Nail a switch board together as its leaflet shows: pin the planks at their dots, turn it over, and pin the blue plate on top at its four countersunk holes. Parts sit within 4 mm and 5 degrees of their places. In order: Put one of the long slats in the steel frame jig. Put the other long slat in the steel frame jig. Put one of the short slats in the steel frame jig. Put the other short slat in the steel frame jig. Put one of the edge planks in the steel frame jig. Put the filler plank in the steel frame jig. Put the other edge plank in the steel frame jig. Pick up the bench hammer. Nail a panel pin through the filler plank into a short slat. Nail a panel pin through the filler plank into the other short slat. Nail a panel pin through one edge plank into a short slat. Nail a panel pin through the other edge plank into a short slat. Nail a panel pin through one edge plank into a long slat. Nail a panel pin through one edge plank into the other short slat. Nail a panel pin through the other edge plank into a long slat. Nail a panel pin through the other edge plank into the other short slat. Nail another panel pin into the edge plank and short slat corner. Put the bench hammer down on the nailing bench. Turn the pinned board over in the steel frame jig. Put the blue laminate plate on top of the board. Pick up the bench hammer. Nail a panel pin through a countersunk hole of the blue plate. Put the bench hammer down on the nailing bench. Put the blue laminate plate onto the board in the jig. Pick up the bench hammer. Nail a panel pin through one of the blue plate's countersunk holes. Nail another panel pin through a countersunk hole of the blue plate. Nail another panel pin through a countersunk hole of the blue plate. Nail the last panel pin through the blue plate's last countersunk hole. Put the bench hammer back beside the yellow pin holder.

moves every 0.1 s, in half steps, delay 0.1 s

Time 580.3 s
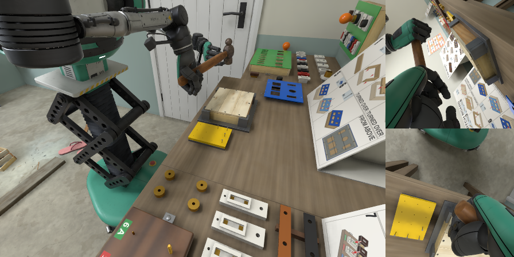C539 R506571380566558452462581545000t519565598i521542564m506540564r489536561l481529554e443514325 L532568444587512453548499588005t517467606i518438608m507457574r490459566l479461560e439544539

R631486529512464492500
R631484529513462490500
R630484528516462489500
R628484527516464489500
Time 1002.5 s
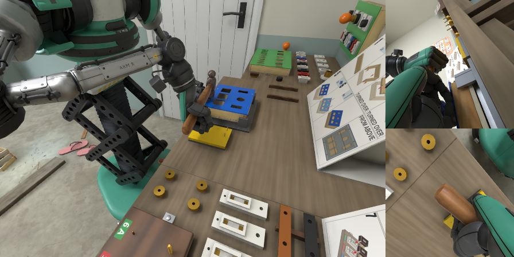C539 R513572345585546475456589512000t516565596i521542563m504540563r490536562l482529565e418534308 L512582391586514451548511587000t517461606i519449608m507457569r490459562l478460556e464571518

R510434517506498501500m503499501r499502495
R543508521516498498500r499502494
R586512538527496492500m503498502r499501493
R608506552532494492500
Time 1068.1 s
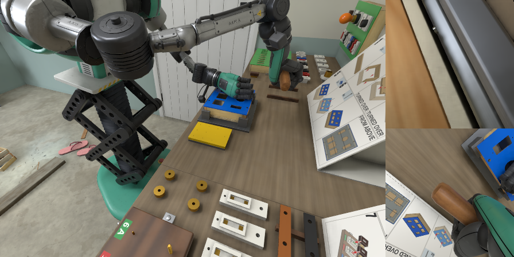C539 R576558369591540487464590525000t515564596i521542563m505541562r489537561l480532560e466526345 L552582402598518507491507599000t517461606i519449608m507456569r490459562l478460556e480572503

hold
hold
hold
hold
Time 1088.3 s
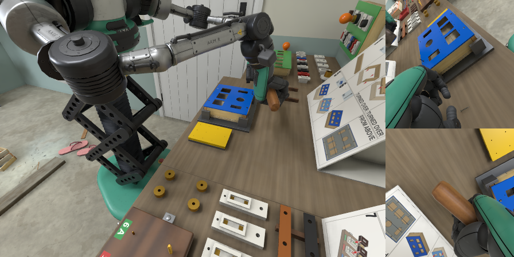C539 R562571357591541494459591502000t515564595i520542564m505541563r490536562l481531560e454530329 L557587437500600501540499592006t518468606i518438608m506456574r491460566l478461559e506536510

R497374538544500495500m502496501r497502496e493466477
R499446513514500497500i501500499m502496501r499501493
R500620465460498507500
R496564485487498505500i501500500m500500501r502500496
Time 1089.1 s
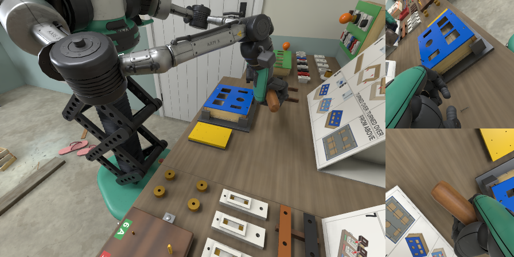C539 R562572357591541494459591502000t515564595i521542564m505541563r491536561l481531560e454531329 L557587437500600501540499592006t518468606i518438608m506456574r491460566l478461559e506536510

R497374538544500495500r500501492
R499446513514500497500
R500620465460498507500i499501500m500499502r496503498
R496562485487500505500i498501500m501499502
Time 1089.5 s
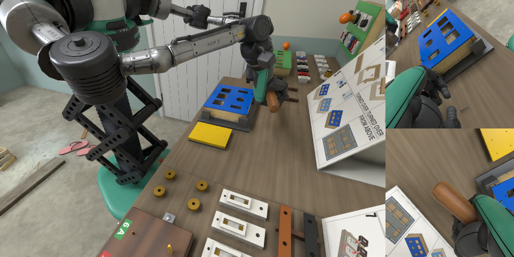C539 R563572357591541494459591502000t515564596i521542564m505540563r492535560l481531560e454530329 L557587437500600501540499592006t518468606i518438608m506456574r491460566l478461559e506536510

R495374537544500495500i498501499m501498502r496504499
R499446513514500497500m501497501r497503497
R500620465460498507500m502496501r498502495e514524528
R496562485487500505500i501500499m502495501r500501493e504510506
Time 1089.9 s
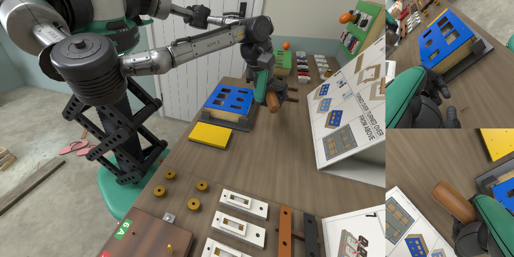C539 R563572357591542494459591503000t515564595i519543564m505541563r488538562l480531560e454531329 L557587437500600501540499592006t518468606i518438608m506456574r491460566l478461559e506536510

R496374535542500494500i501499500m500499501r502500496
R499446513514500497500i502499500r503500494
R499620467460498507500i503499500m500498502r503501493
R495562487487498505500m500497502r503502492
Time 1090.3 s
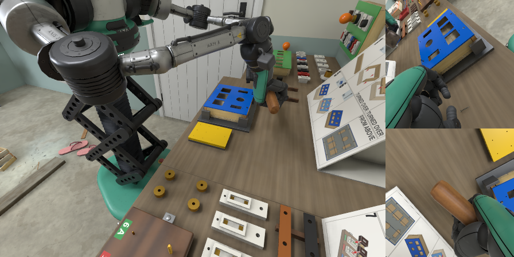C539 R563573357591541494459591503000t515564595i521542564m505541563r491537561l481531560e454531329 L557587437500600501540499592006t518468606i518438608m506456574r491460566l478461559e506536510

R495374537542500494500i501499499m501496501r502502492
R499446513514500497500i499499498r500501492
R502620466460498507500e516522529
R496562485487500505500i499500500m500500502r497502498
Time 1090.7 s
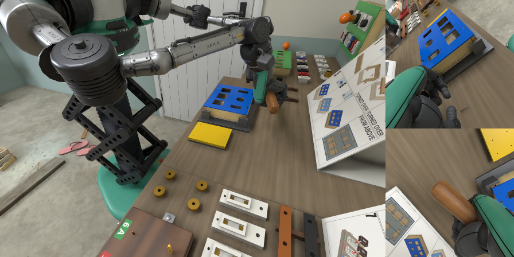C539 R562573357591541494459591502000t515564596i521541564m505540562r493535560l482531560e454531329 L557587437500600501540499592006t518468606i518438608m506456574r491460566l478461559e506536510

R495354541549500493500i498501500m500499502r496503499
R492336544m501499501r496504500
R500442520518500499500i499501499m501496501r496503498
R541510522505510502500m502496501r497503497
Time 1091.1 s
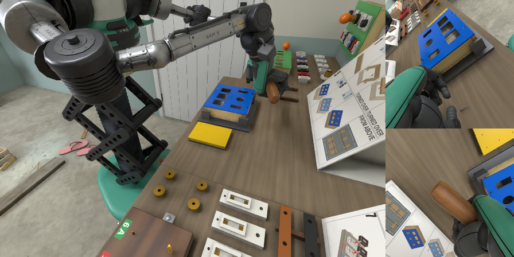C539 R562560361592540500461591515000t515564595i520542564m505541563r489537562l481532560e453529328 L557588437500600501540499592006t518468606i518438608m506456574r491460566l478461559e506536510

R587484551516520498500i501500499m502495500r499502495
R593468562520524498500
R568472549518520499500
R532482527
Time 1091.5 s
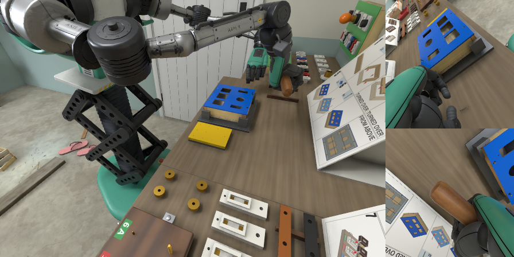C539 R577560369591540491464590525000t515564595i520542564m505541562r489537562l480532560e464527341 L558588437500600501540499592006t518468606i518438608m506456574r491460566l478461559e506536510

R509488510
R498494499
hold
R497496501506500501500
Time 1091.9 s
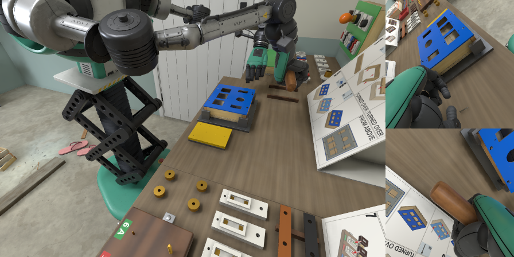C539 R579558371591539490465589528000t515564595i520542564m505541562r489537562l480532560e467525348 L557588437500600501540499592006t518468606i518438608m506456574r491460566l478461559e506536510

hold
R497496501
R478502486502496501500
R442512464492490503500
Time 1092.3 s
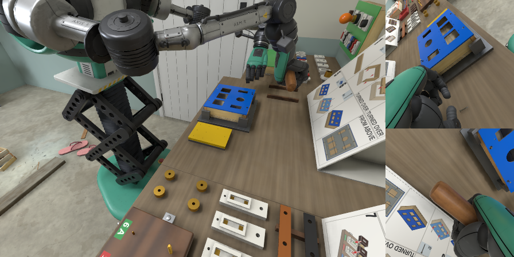C539 R579558371592539490465589528000t515564595i520542564m505541562r489537562l480532560e467525348 L557588437500600501540499592006t518468606i518438608m506456574r491460566l478461559e506536510

R412522446485484504500
R406522446484484506500
R427498462496488505500
R461458489513494501500e471488461
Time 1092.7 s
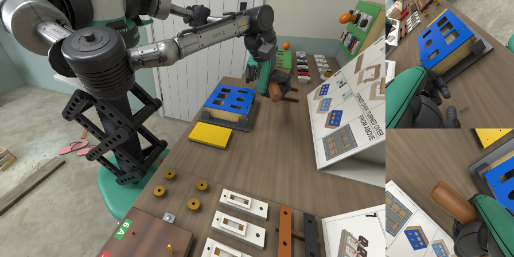C539 R563562362591540493461591513000t515564595i520542564m505541562r489537562l480532560e457529332 L557588437500600501540499592006t518468606i518438608m506456574r491460566l478461559e506536510

R490516493498498504500
R505666467451500511500
R503658469456500511500m500499502r501501497
R497444512522500499500i500499500r502502495
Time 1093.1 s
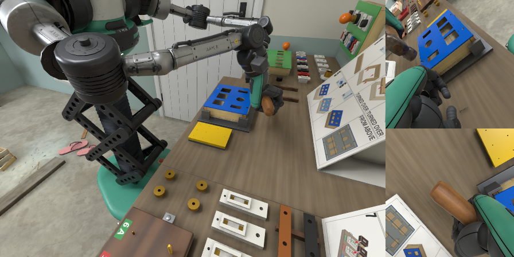C539 R561579357590542487457590496000t515564595i520542564m506540562r489536561l480531560e455531330 L557588437500600501540499592006t518468606i518438608m506456574r491460566l478461559e506536510

R495378522537500494500i501499500m500498502r503502494
R499554488481500503500m500496502r503502492
R496628479466500509500i501499499m501496501r502501492
R500448515522500499500m501495501r500501492e495484487
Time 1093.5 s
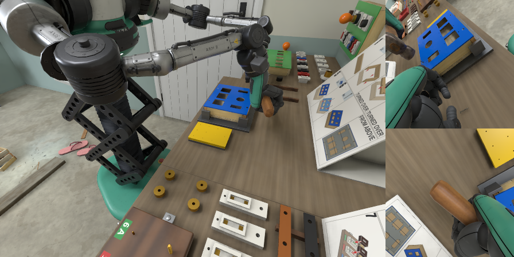C539 R561579357590542487457590496000t515564595i521542564m505541563r492536561l481531559e455532331 L556587437501600501540499592006t518468606i518438608m506456574r491460566l478461559e506536510

R499382523537500494500
R500554489480500502500i499501500m500499502r496503498
R494628478466498509500r496504500
R497446516522498499500i498501500m501498502r496504501
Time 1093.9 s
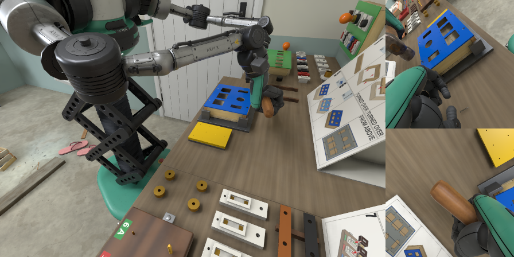C539 R561579357590542487457590496000t515564595i521542564m505540563r491535561l481531560e455531330 L557587437500600501540499592006t518468606i518438608m506456574r491460566l478461559e506536510

R499380523537500494500i499501499m501498501r497504499
R501556487480500502500m502496501r498502496
R495630476464500508500i501500499r500501493
R495448515522498499500i501499500m500499501r502500496e496482485
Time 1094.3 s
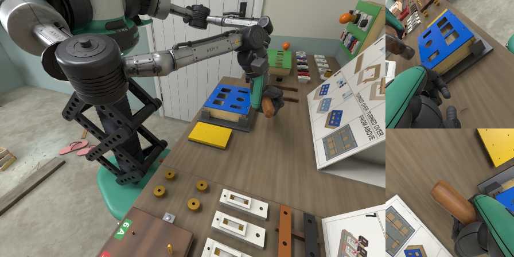C539 R561579357590542487457590496000t515564595i520543564m505540563r488538562l480531560e455532331 L557587437500600501540499592006t518468606i518438608m506456574r491460566l478461559e506536510

R498382525537498494500i502499500r503501493e490462472
R501556487480500502500i502498500m500498501r503501492
R495630476465500511500m501497502r503502492
R498448514522500499500i501499499m501496501r502502492
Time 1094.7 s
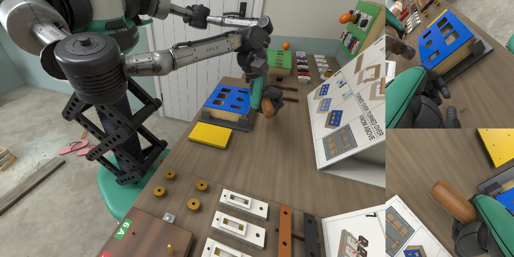C539 R561580357590542487457590496000t515564596i522541564m505541563r491536561l481531560e455531330 L557587437500600501540499592006t518468606i518438608m506456574r491460566l478461559e506536510

R499382523537500494500i500500499m501496501r500501493
R500558489480498502500
R494630478466498509500i498501500m500499502r496503498
R497448516522500499500r496504499
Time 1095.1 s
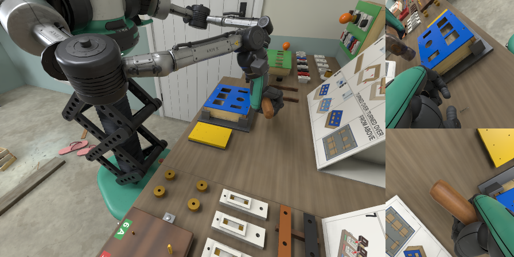C539 R561580357590542487457590496000t515564596i521542564m505540563r492535560l482531560e455532331 L557587437500600501540499592006t518468606i518438608m506456574r491460566l478461559e506536510

R496322535556500492500i498501499m500498502r496504500
R495390522533498495500r497503498
R519498517508504501500m502496501r498502496
R573508538511514500500i501500498m502495500r499501494
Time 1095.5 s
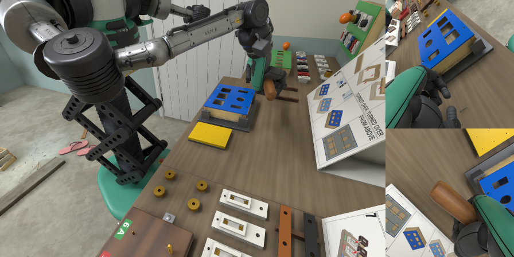C539 R561560361591540496461591515000t515564595i519542564m505541563r489538562l480532560e453529328 L557588437500600501540499592006t518468606i518438608m506456574r491460566l478461559e506536510

R601480557521518496500
R589474556523516497500
R553482538516512498500
R521486518512506499500
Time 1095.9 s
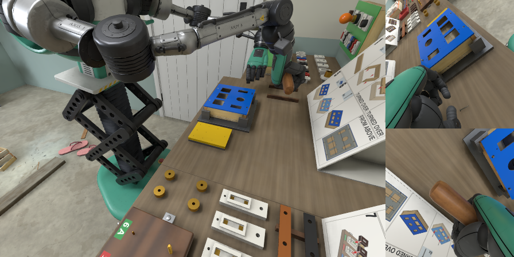C539 R578559370591539490464589527000t515564595i520542563m505541562r489537561l480532560e465527344 L558588437500600501540499592006t518468606i518438608m506456574r491460566l478461559e506536510

hold
hold
hold
hold
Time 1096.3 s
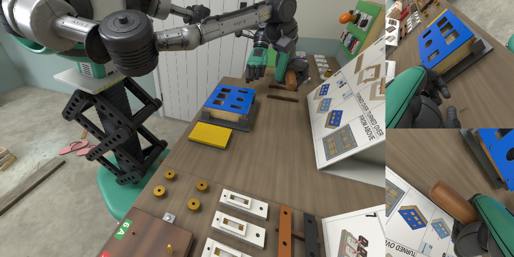C539 R580558371592539489466589529000t515564595i520542563m505541562r489537561l480532560e467526348 L557588437500600501540499592006t518468606i518438608m506456574r491460566l478461559e506536510

hold
hold
R499496502
hold
hold
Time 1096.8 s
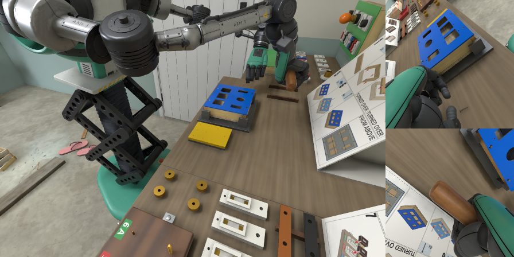C539 R580558371592539489466589529000t515564595i520542563m505541562r489537561l480532560e467526348 L557588437500600501540499592006t518468606i518438608m506456574r491460566l478461559e506536510

hold
R461514474498488504500e474510449
R426530450491478505500
R409540434487474505500
